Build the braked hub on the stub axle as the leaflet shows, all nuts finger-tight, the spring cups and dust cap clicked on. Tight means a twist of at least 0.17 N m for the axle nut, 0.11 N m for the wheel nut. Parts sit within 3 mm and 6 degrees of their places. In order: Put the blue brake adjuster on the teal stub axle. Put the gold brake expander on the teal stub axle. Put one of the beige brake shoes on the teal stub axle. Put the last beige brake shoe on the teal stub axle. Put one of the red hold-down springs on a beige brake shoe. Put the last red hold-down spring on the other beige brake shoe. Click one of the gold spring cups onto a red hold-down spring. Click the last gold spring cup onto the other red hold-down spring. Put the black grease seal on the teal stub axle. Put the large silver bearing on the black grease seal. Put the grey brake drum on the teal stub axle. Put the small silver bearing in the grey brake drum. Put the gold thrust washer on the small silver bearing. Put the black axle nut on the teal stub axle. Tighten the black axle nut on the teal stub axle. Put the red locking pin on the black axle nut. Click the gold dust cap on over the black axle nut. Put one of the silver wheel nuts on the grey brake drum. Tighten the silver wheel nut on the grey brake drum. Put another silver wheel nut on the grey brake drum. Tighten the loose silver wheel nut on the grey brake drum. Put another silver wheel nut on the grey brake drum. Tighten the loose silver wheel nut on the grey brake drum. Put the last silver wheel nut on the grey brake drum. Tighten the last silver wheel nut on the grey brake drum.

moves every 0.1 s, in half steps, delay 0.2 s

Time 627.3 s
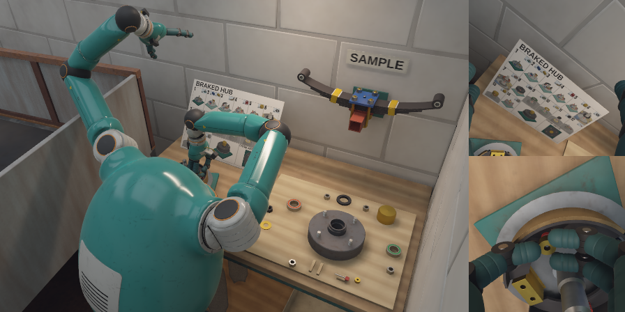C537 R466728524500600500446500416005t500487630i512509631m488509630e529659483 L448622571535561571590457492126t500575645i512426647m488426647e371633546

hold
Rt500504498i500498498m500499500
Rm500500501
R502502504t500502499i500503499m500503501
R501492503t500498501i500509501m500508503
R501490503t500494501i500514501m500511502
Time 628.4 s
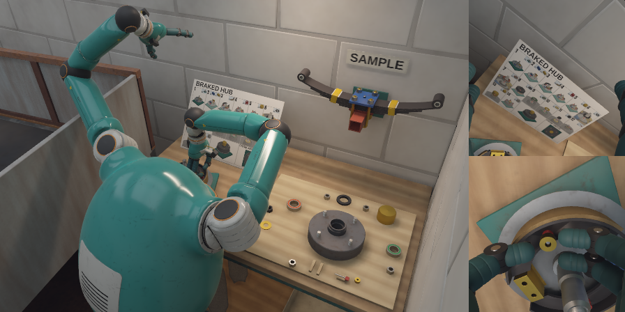C537 R466726524500600500446500416020t500481629i512518631m488517630e529659483 L448622571535561571590457492126t500575645i512426647m488426647e371633546

R500514500
R500512500
R500508500
hold
hold
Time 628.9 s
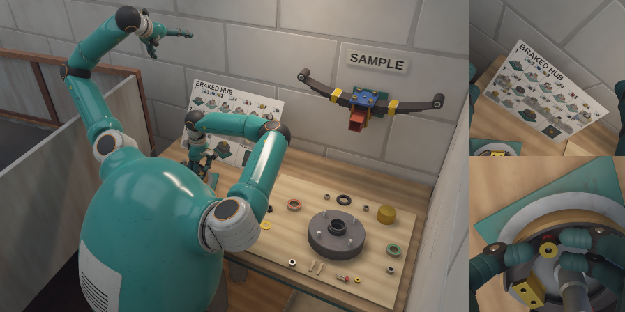C537 R466729524500600500446500416021t500480630i512519631m488518630e529660483 L448622571535561571590457492126t500575645i512426647m488426647e371633546

Rt500505500i500496500m500496500
Rt500506500i500495500
Ri500495500m500496500
Rt500504500i500495500m500495500
Rt500498500i500495500
Ri500494500m500495501
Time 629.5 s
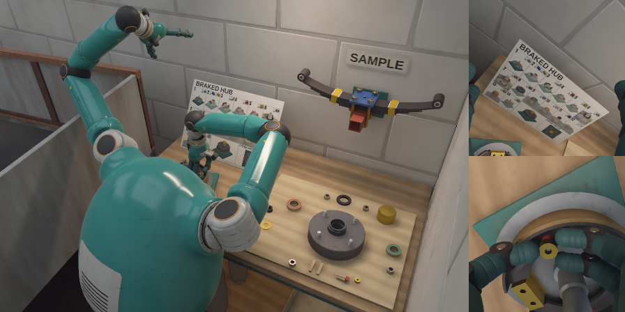C537 R466729524500600500446500416012t500485630i512515631m488514630e529660483 L448622571535561571590457492126t500575645i512426647m488426647e371633546

Ri500494499m500501500
Ri500494499m500501500
R502500501i500494499
R502498501t500503499i500498498m500497499
R502496501t500504498i500497497m500495498
